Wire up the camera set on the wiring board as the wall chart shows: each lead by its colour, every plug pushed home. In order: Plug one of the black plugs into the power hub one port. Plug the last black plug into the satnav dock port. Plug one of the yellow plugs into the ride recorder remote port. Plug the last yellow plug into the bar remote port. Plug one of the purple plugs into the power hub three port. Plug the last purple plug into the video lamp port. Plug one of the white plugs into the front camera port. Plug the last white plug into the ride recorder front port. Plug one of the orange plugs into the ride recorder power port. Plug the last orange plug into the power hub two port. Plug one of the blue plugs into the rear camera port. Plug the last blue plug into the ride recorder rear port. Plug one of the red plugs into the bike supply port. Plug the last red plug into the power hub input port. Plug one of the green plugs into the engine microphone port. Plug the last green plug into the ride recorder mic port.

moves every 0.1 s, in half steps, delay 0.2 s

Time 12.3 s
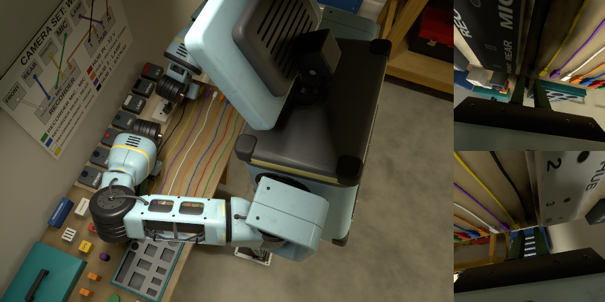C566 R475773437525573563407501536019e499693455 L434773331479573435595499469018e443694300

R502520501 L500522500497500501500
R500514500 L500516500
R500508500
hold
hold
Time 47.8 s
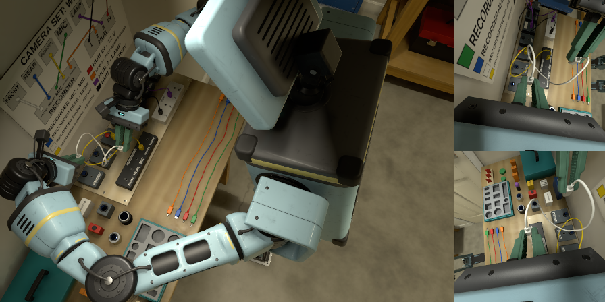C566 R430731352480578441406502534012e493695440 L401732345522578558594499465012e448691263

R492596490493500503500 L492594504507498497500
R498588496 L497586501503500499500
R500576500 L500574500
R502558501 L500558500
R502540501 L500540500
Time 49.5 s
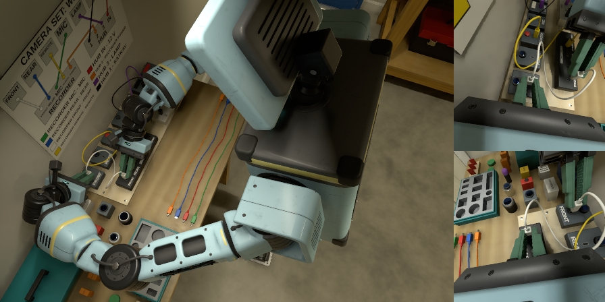C566 R426766346476570433406501535012e496718433 L398767346525571566594500465012e449710272

R498512499 L502514501
R500512500500500500500 L502512501
R498516499 L502514501
hold
hold
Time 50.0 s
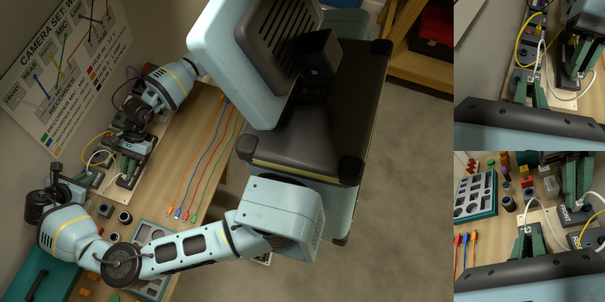C566 R426768346475569432406501535012e497720433 L397768346524571566594500466012e449711273

hold
hold
R500514500 L500516500
R500518500 L500522500
R500518500
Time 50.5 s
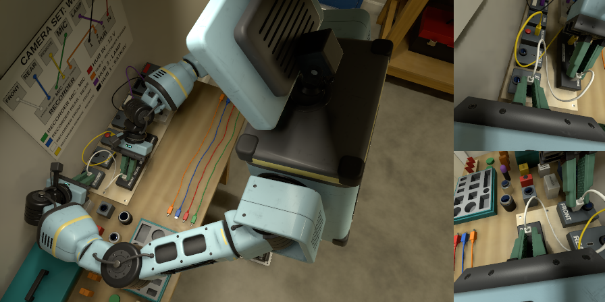C566 R426769346475569432406501535012e497720432 L397769346525570567594500465012e449711273

hold
hold
R500506500 L500506500e497492493
R500498500 L500498500e497488491
R500496500 Le499492494
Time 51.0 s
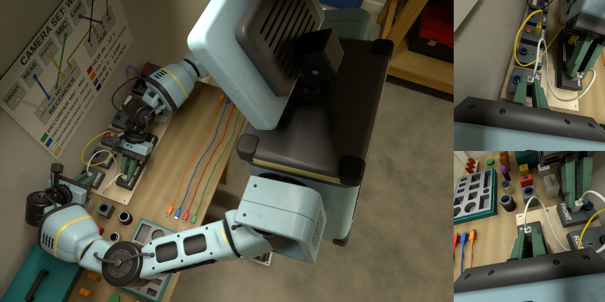C566 R426769346475569432406501535012e497721433 L397769346525570567594500466012e449711273

L500496500
hold
hold
R500498500 L500500500
R500502500499500502514 L500502500500500500514
R500502500499500502509 L500502500500498500509
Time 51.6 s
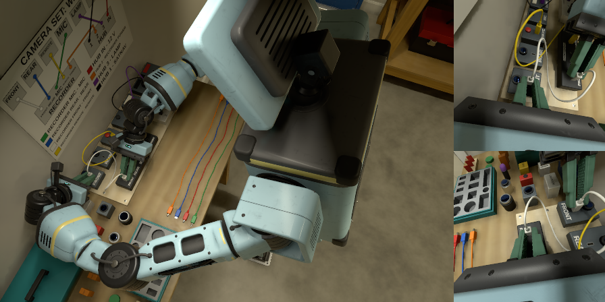C566 R426769346476570433406501535012e496720433 L397769346525571566594500465012e448710272

hold
hold
R501504503
R503496507 L498500496
R505486513501500498500 L496494492
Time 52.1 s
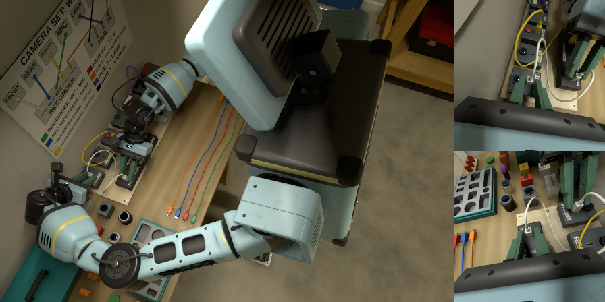C566 R426769346475570433406501535021e496720433 L397769346524571566594499466020e448710272

R508470523504500498500 L494482484497500501500
R512456528509500497500 L496472478493500503500
R516438530516500494500 L500460476487500505500
R519428528520500492496 L505450479481500506496
R524426529524500490500 L510440485478500507500
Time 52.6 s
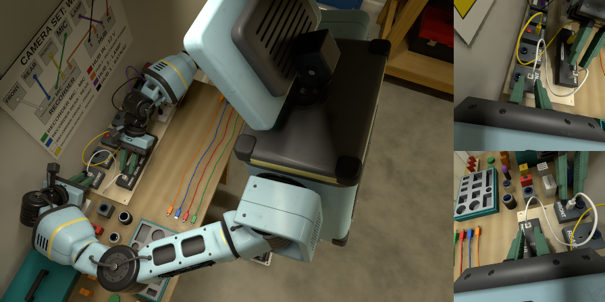C566 R428761351477573436406501535021e495712440 L396764342523574563594500466021e448706268

R530432531525500488500 L518438491475500507500
R539448539524500490500 L525440493474500509500
R548468550524500490500e507444529 L529446493474500509500
R558488560527498489500 L539460493473500508500
R562498565527498489500 L548474490473498508500
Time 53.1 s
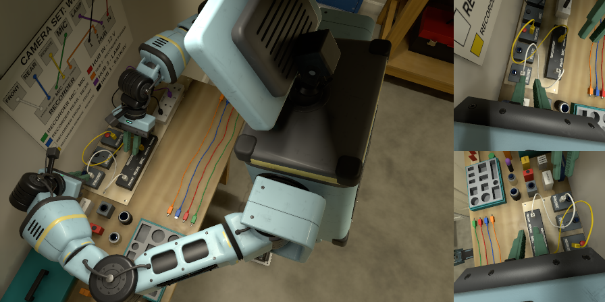C566 R435744359483586452407501536017e494698444 L400749339518586548594500466017e449695263

R565506567524500490500 L559492485474498509500
R567506568524500490500 L566500485474500509500
R569506570527500489500 L569506485474500509500e507476486
R567506568527500489500 L569506485473500508500
R567506568525500488500 L569506485474500506500
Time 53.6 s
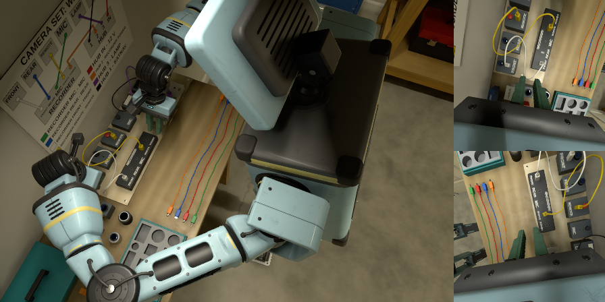C566 R454743378492597476407501535017e500686457 L416743336508597523595500467017e451685257

R567506568525500488500 L570506487475500507500
R567506568527500489500e524474529 L571506486474498509500
R565506567527500489500e523474526 L569508485473498508500
R565506567527498489500e523480523 L565514487473500508500
R565508567525500488500e524486524 L562520487474500509500
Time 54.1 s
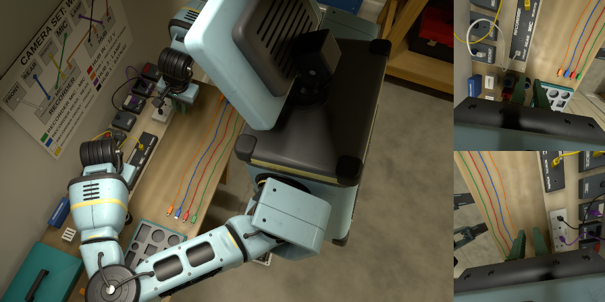C566 R472745397501600500407501536017e507680465 L435745332500600499595500469017e451681258

R564516566525500488500e521492522 L557530488475500507500
R560530561527500489500 L553540490475500507500
R554544555527500489500 L551548489473498508500
R548554550526500491500 L546548490474498509500
R544558545523500492500 L542546492478500507500
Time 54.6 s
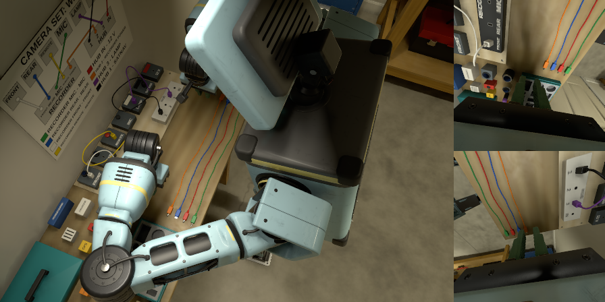C566 R490750414510596524407501536017e512679470 L451753328492597475595500469017e447682269

R539552539520500492500 L539542493479500505500
R528540527515500493500 L529530493485500504500e492514546
R517526517509500497500 L518520495491500503500
R507512507506500499500 L508508498
R503504502
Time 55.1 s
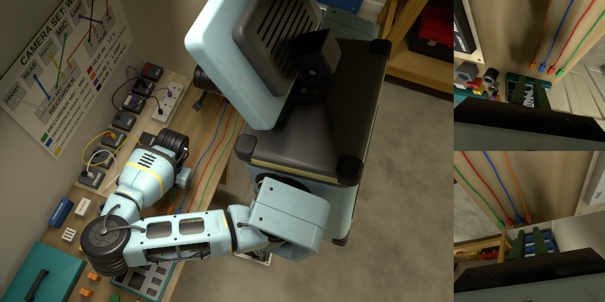C566 R500762424517590541407501536017e511686470 L461763326487590458595500469017e444687282

R500500500 L500500500
hold
R500502500 L500502500497500501500
R501508503507500497500 L499508497493500503500
R501516506513500495500 L499516494488500504500
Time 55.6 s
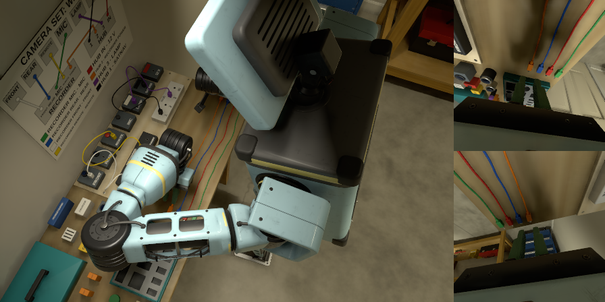C566 R500764425517589543407501536017e511686470 L462764326486589456595500469017e443688283

R502526511523498492500 L495526489478502507500
R503534514530498489500 L495532487469502510500
R503538514530500489500 L496536488469502510500e499518572
R502536511526500491500 L496536488474502509500e501506569
R503532507518500495500 L497532493484502506500e502510546
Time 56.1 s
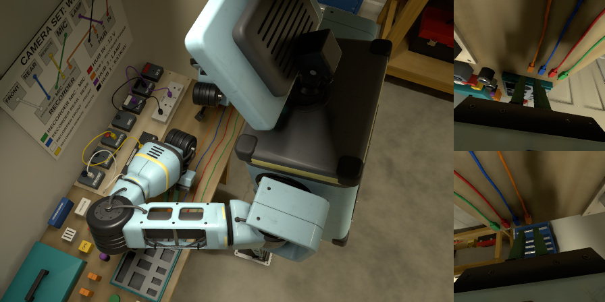C566 R501770428523578558406501535017e505690463 L461771323481578440595499469017e443692291

R502526504 L499526497493500503500e504516522
R502520501 L501520498497500501500
R500514500 L500514500
R500508500 L500508500
hold
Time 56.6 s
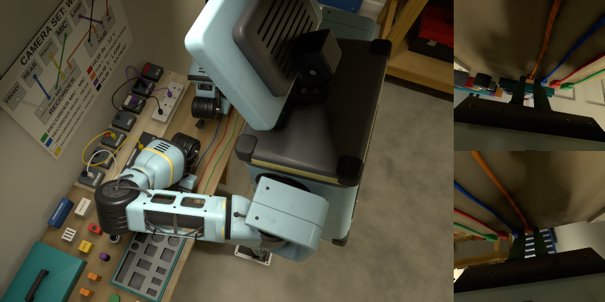C566 R501778429526571566407501536017e501698456 L460778322477570432595499468017e444696302

hold
R500500500500500500483 L500500500500500500483
hold
hold
hold
hold
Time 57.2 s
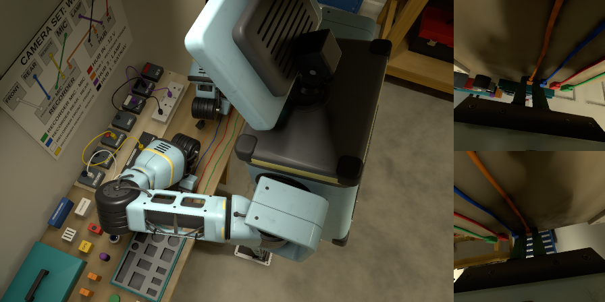C566 R501778429525571566407501535012e501698456 L460778322477570432595499468012e444696302

hold
R499492497 L501492503502500501500
R498482496499500502500 L501482503504498501500
R496468495495504507500 L501468506509496501500
R493454493490508510500e509460518 L501456513513494502500
R488440489486512517500 L498440520519490504500
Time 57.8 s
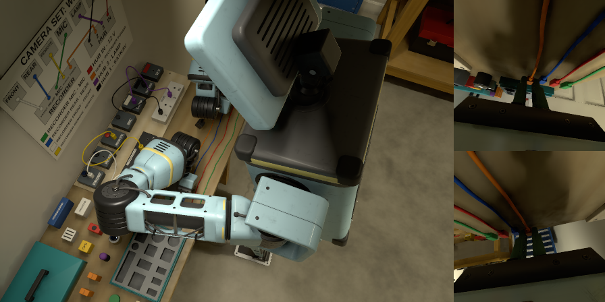C566 R501774428524572565407499536012e501695457 L460775323478572435595501469012e443693300

R480432486481514521500 L495430525527486504500
R475428487480516522500 L492428533531484504500
R469428488478518524500 L488428538533482506500
R465428488479518527500 L486426541533482508500
R465426488479518527500 L485426543534484507500
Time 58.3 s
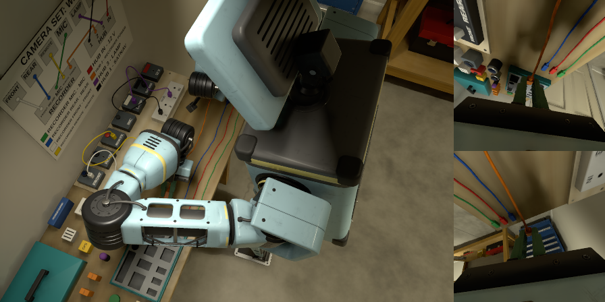C566 R495756425516586548414488550012e508682467 L459756331482586452598511483012e443681290

R466428489477516526500 L486428541533484506500e511454466
R466430489477516526500 L486428541533482506500
R462432488477518526500 L484432547534482507500
R458440488477518526500 L480442550534484507500
R448452488478518528500e524482514 L476452556533484506500
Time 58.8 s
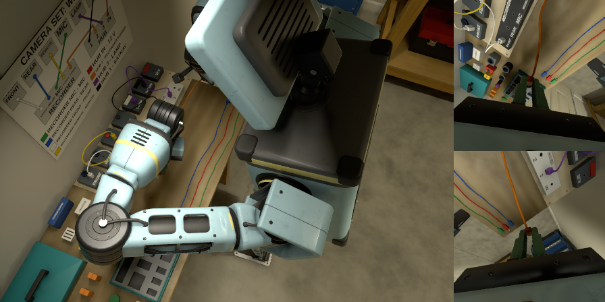C566 R485736422500596528428480566012e519672474 L455737343482596479598519505012e446670281

R442462489479516527500 L471462563533484506500
R438472488479516527500 L467472572534484507500
R432480489478516528500 L465480575534484507500
R432490489476516527500 L466490574534484507500
R436498490477518526500 L465498571534482507500
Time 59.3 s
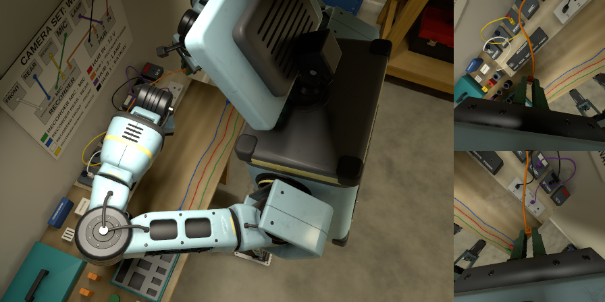C566 R469727419478597510445479581012e523671477 L447727361478597506594520526012e446669281

R443514487479518527500 L470516564534482507500
R449532489478516528500 L476534556534484507500e494532505
R462556491478516528500 L482558543534484507500e493546495
R475576495478516528500 L487576532536484508500e494564488
R483592496478518528500 L491592520536482508500e495582482
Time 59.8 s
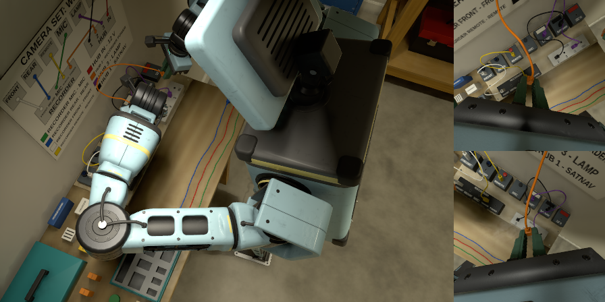C566 R454733416455589496464486592012e524680480 L439733377469590531587514547012e444677284

R492596497479516527500 L496598509534484507500e502590477
R499594497480514525500 L501594503531486504500e507592476
R504586498484512520500 L503586499527488504500e512586479
R504568498487508515500 L503568499519490504500e513568485
R501548498490506510500 L501548498512494504500e511548491
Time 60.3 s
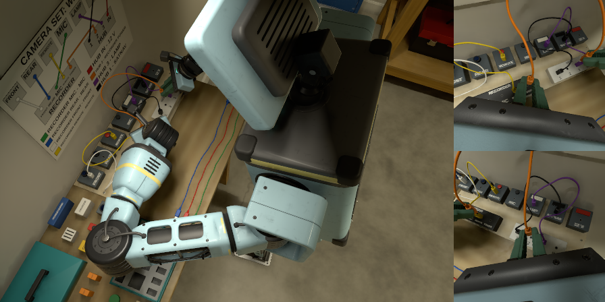C566 R452755415436576489480496598012e529698483 L438755380459577549580503560012e444695280

R503528499 L501530498506496502500e506528495
R502514501 L500516500
hold
hold
hold
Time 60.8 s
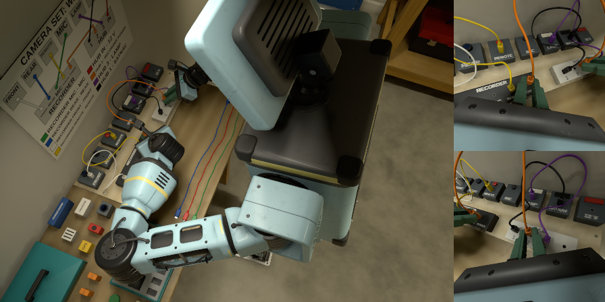C566 R452764415431571488484501599012e533708483 L438765380456572554577500564012e446707277

hold
hold
R501504498 L500504500
R501510498 L500508500
R501514498 L500512500
R498514499 L498512499
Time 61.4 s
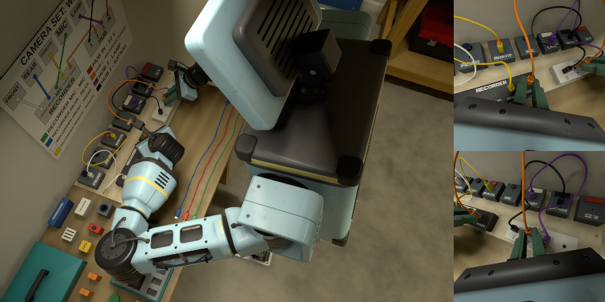C566 R452764415431571488483501599012e533708483 L438765380456572553577500564012e446707278

R498516499 L500516500502502501500
R501518498 L501520498
R501522498 L501522498
R500526500 L500524500497500498500
Re497504498 L500522500
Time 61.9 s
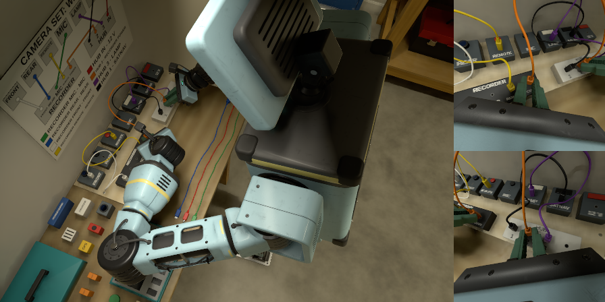C566 R452767415430570488484500599012e533711482 L438768380455570555577500563012e447710277

hold
hold
R501510498 L500510500
R501504498499500497515 L500504500497500498515
R501504498499500497509 L500502500497500498509
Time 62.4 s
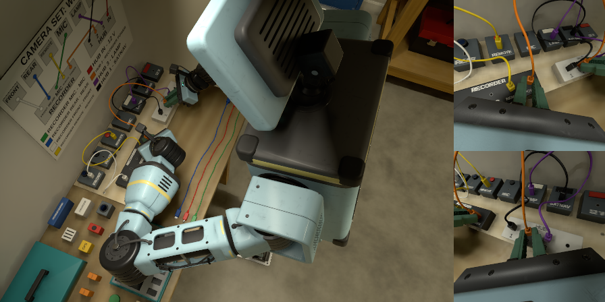C566 R452768415429570488484500599012e533711482 L438769380455570555577500563012e447710277

hold
hold
R500498500 L501500498
R506494502 L503494495
R512486504501500498500 L510486490e498484492
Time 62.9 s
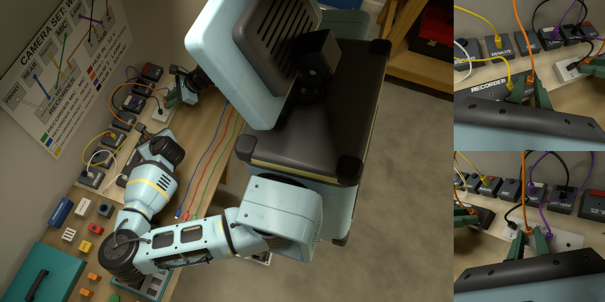C566 R452769415430571488484501599021e533711482 L438769380456572554577501563021e447710278

R522470503503496495500 L515470481496504499500
R531456504507492490500 L519458477490508498500
R533442508510488485500e501436516 L518442474481512496500
R533430506515484481496 L519430472476516496496
R530426506518482478500 L518426471472518495500e493414495
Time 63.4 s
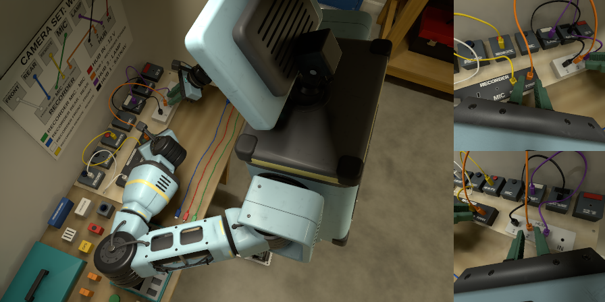C566 R458761416435575488480498598021e535702485 L441762376458575551580503560021e446700274

R529430503519482477500 L515430471470520494500e498412499
R531448504520480475500 L517448468469522493500
R532468503518480474500 L519468462469520493500
R534486504518480474500 L521484459469520493500
R535500505520480475500 L522496457470520494500
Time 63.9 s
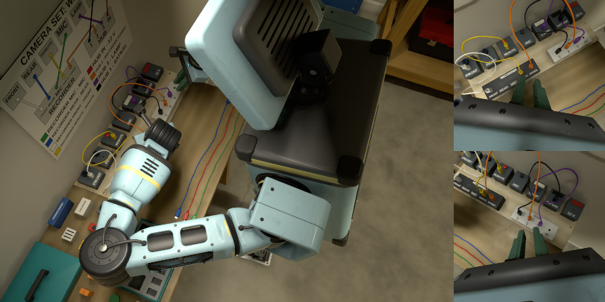C566 R465745417451587491463489592017e533687486 L445745369469587538589512545017e445683273

R535506505519480477500 L522504457470520494500
R535504505519480477500 L521506456470520494500
R535506505520480475500 L522506454470520494500
R535506505520480475500 L522506454470522494500
R535506505519480477500 L524506456470520494500e501480513
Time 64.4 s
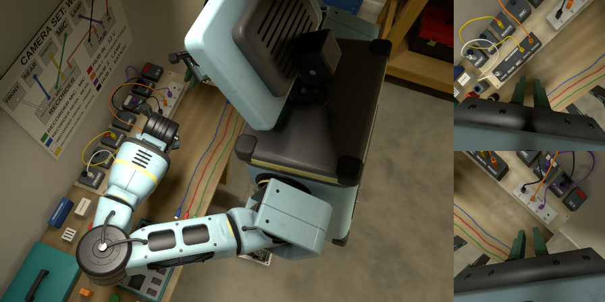C566 R476744418475597501441484579017e528679482 L452744356480597515596516521017e446676273

R535506505519480477500 L524506456469520496500
R537508506519482477500 L521508456469520496500
R537512506519482477500e473486476 L522512454469520493500
R541520504519480477500 L523522453470520494500
R547532506520480475500 L524534451470520494500
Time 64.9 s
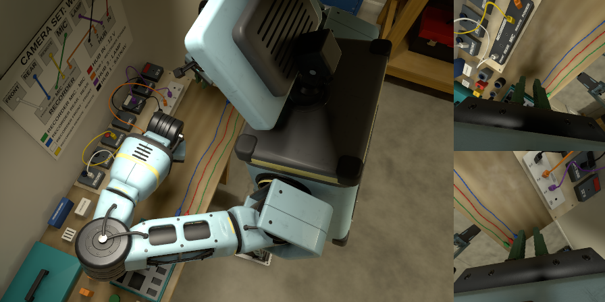C566 R486746420496599515424487564017e521676478 L458746343486599491599514497017e446672276

R553546508520480475500 L525548449470520494500
R556554507519480477500 L525554449472520495500
R553554508516482480500 L525554454473518496500
R547548506515484481500 L521548459476516496500
R534536504512488486500 L516538470482512497500
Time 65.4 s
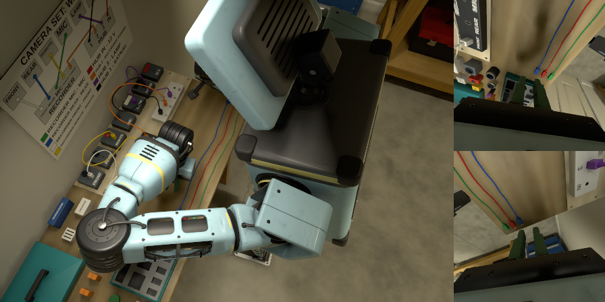C566 R500757422513593534412496546017e514681472 L465757330487593467597505475017e444678282

R520524502506494492500 L511524481490506498500
R512512501503498495500 L506512492494502498500
R504504501 L502504497
hold
hold
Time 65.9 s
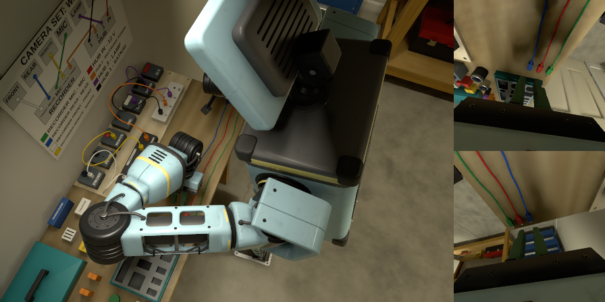C566 R507763422519589542408501539017e510685469 L468764324486589456595499468017e443682286

R501508503507500497500 L498506499495500504500e497498518
R501516506513498495500 L496516495487500505500e498504535
R502526511521498490500 L495526489477500508500
R503532514530500489500 L495532487470500511500
R505538513530500489500 L495540487469500510500
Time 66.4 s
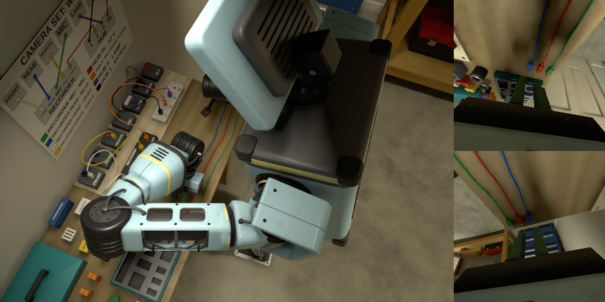C566 R507766423521585548408501539017e506688465 L468766323484585450595500468017e443684292

R504536512526498491500 L495536489474500509500
R502532508516498494500 L497532493484500506500
R501528503507500497500 L499528497
R499520502 L501520498
R500514500 L500514500500500500500
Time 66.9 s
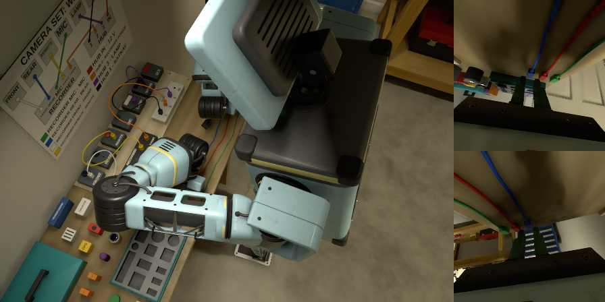C566 R508775427527571565408500538017e500696455 L466776320478571433595500468017e444693304

hold
R500502500
R500500500500500500483 L500500500500500500483
hold
hold
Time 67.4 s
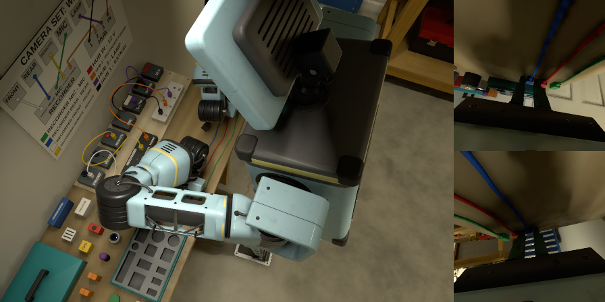C566 R508778427528571565408501538017e500697455 L466778320477571433595500468017e444694304

hold
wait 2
R498492499 L502492501
R498484496497500501500 L501482503503500499500
R496468492491500503500e503470509 L498468506509500497500
R490454486487500505500 L495456511515500493500
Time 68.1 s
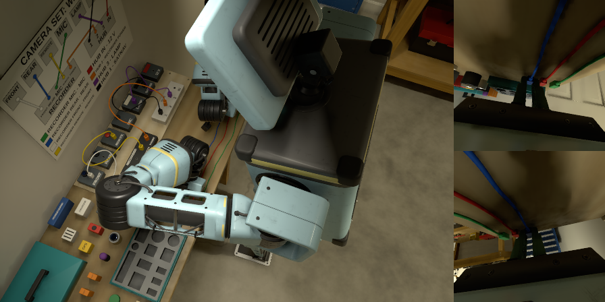C566 R507776426527571565408501538012e500696455 L467776320477571433595500468012e444693304

R480440476480500508500 L489440516522500493500
R470432467472500509500 L480430522527500492500
R458426456468500512500 L469426527532500488500
R449424450465500512500 L462424530534502487500e513442419
R444424447465498512500 L458424532534502487500e518448422
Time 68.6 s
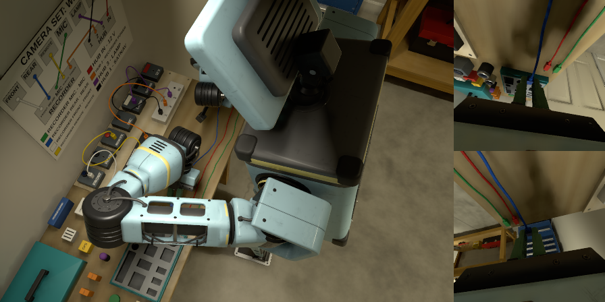C566 R501760419521586547408501538012e504683462 L462760325484586451595500468012e443679288

R443424446465498515500 L457424534535500488500
R442424443465500515500 L454424534535500488500
R441428444465500512500 L454426531534500487500
R440434443465500512500 L450432533535500488500
R435444440464500514500 L448444537535500488500
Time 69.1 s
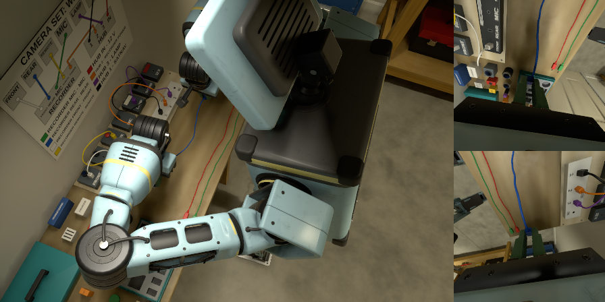C566 R485739404509598517407502537012e508675465 L450739334495598482594499467012e449670269

R430458436465500515500e491498489 L442458538534500490500
R425470433465498515500 L437468539535500488500
R420478430464498514500 L432478538535500488500e501518488
R418486429464500514500 L431486540535500488500e497520498
R418488429465500515500 L429488543535500488500e494524505
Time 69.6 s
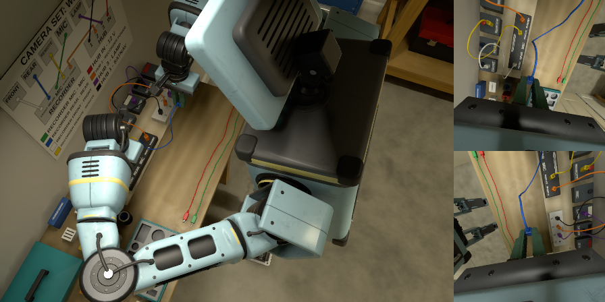C566 R465728386496599484407502536012e505676462 L434728345507599515594499467012e450673262

R418492429465500515500 L429490543537500489500
R418496429465500515500 L431494540537500489500
R421508431464500514500 L434506539535500488500
R426522434464500514500 L439520538535500488500
R433540442466500513500 L446538536534500490500
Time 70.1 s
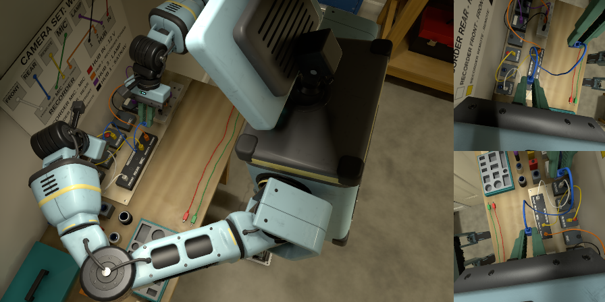C566 R445726369485589456406502535012e500683455 L416726355516589543594499466012e448679265

R447564453472500512500 L458562529528500491500
R462582464478500511500 L467580523522500493500
R477594477485500507500 L480592515515500496500
R489598488492500504500 L490596508509500497500
R496594495 L495592504e503542514
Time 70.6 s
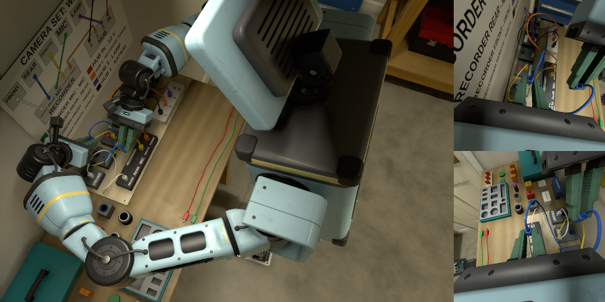C566 R430743355477571434406501535012e497706446 L404744363524572565594500466012e446698273

R501584498 L499582502
R502564501 L502562501
R502544501 L500544500
R503526499 L498526499
R500512500 L500512500
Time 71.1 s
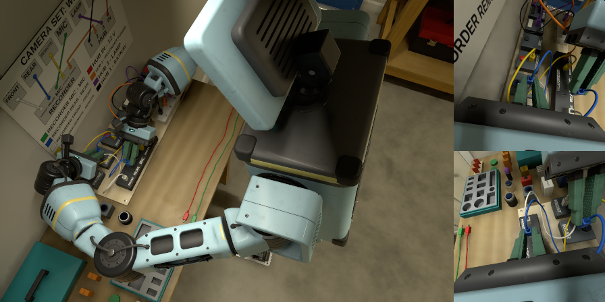C566 R429763355476570433406501535012e499717443 L403764363524571566594500466012e446707277

L500502500
hold
hold
hold
R500500500 L503502507
L504504512
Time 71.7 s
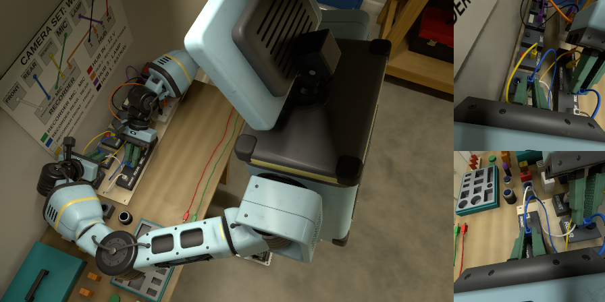C566 R429764355476570433406501535012e499718443 L403765363524571566594500466012e446708277

L504508512
L500508507
L499506497
L498504489
L498502489
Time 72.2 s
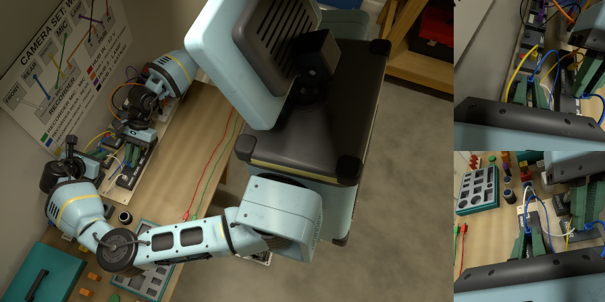C566 R429764355476570433406501535012e499718443 L404767365524571566594500466012e446709279

L498500492
L499500494
hold
hold
hold
